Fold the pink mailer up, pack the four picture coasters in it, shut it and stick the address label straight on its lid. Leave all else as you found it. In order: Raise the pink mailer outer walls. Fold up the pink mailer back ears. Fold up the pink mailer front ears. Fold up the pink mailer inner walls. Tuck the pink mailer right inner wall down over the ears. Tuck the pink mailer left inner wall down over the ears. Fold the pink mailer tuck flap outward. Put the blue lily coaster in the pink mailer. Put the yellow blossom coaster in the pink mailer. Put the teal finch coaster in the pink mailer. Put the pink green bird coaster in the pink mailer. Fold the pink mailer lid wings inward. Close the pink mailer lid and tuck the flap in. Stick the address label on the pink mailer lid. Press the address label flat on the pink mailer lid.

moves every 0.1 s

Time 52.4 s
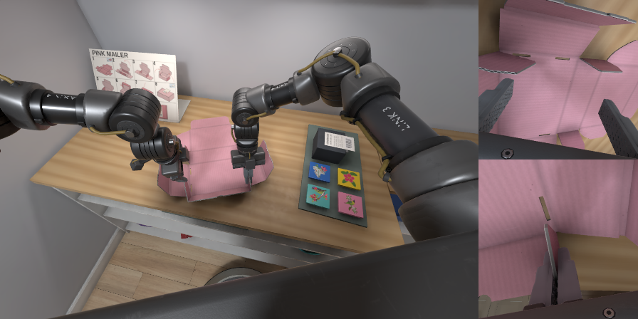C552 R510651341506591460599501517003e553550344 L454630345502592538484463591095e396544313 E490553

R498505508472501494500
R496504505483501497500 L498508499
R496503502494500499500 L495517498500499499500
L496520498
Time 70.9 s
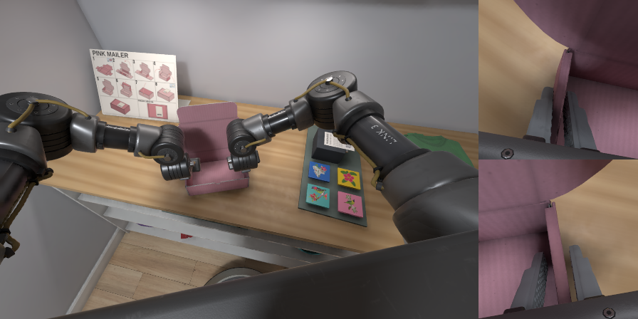C552 R505656368500582557597486519026e554565344 L451652359488581557599503517012e407561318 E490553

L498512500498499501494e504504501
L498514500498499501494e505505501
L499514500498499501495
L499514500498499501495
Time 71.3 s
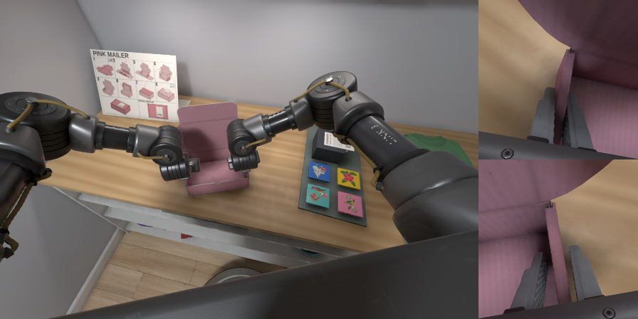C552 R505656369500582557597486519026e554565344 L451652359489581557599502517009e407560318 E490553

L499514500498499502495
hold
hold
hold
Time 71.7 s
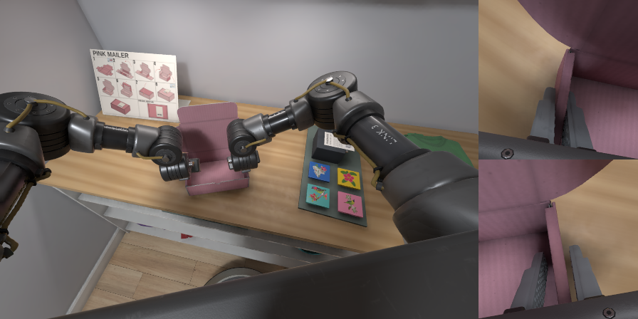C552 R505656369500582557597486519026e554565344 L451652359489581557599502516009e406560318 E490553

hold
L499518500498498503507
L498522500497498504500
L497526500497498507500
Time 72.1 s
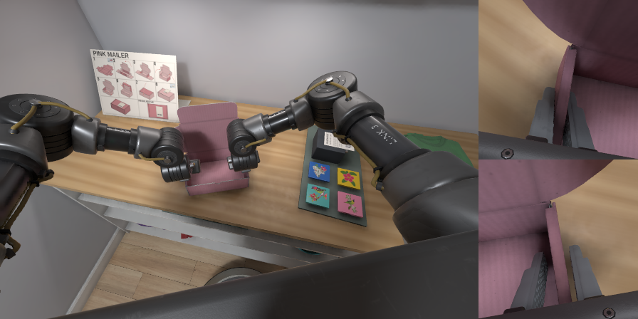C552 R505656369500582557597486519026e555565344 L451654359487582556599504516011e407561318 E490553

L496525501496499511507
L495523501498499512507
L495522501499499512513
L495522502500498512500
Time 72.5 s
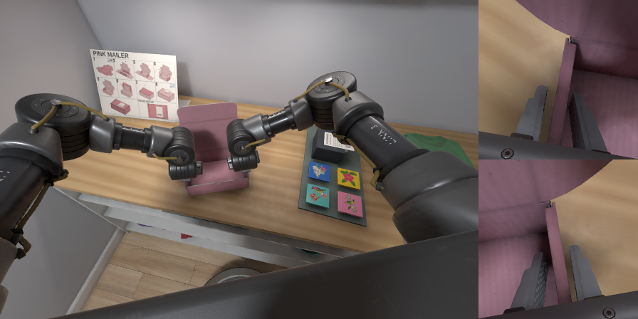C552 R505656369501582557597486519026e554565344 L449656359478583551598517514026e414563320 E490553

L495521503502498511500
L497520504504497508500
hold
hold
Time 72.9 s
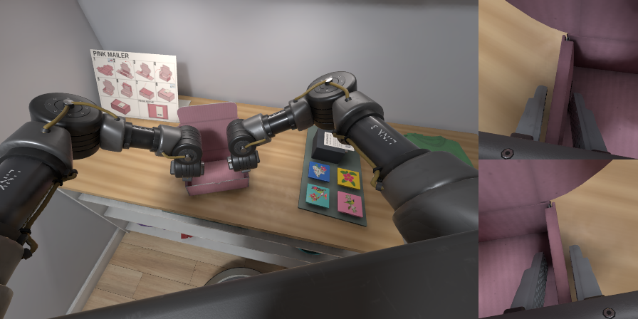C552 R505656369501582557597486519026e554565345 L449657358474583548596523512026e419563321 E490553

hold
hold
L499506505509496496503
L501492504509496489508
L499475499507494485500
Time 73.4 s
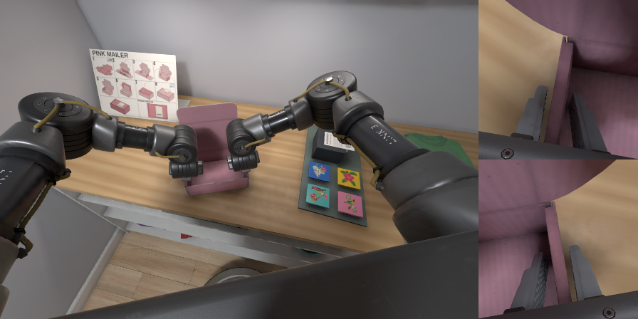C552 R505656368501583556597486519026e554565343 L450654357481584551598512516033e410560318 E490553

R502509503 L499458491503494483512e463470490
R503512503504501498500 L499448484499493481500e457462487
R503515502504502495500 L497446482495491478504e451461481
R503518502504501493500 L492448486489483472500e442470471
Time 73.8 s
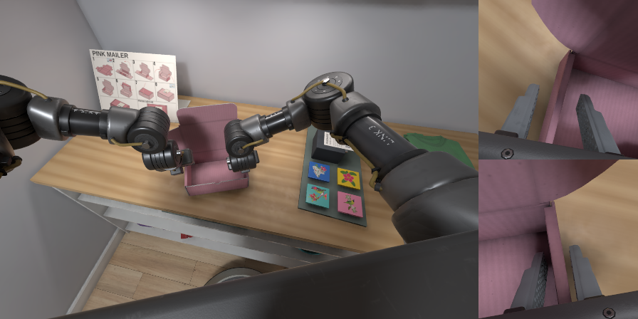C552 R505656368504582556597483519026e551565344 L449636352497587549596490525043e397548315 E490553

R502519502505501493500 L488451493484476466503e438479463
R502519503 L485453497481471462500e440487458
R501519503 L485454500480470461503e445494456
R501519503 L486454502480469460500e452501456
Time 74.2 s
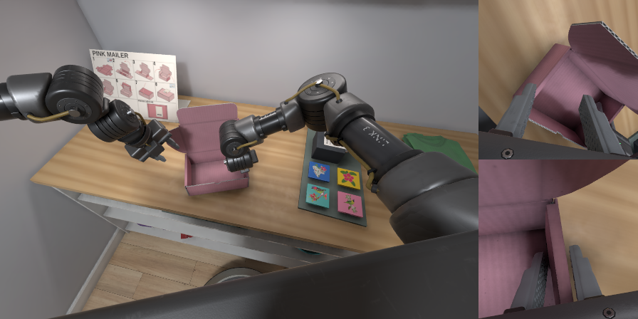C552 R506657368508583555595477521026e549566343 L445616349526591532566459563049e374542300 E490553

L487455506479470460500
R500515504507503503500 L492460514476471461500
R499511504506503506500 L500466525473475461500
R499508504506503508500 L511474537470479462500
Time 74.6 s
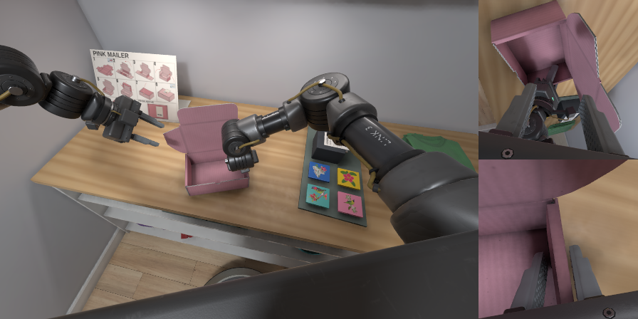C552 R506657368505584554596481521026e552566344 L442599354561576523511463592049e363546288 E490553

R500506504506503507500 L518481544469482464497
R500505503 L526493540475487471500
R501507503505502502500 L531505530484492481500
L532513517492496491497
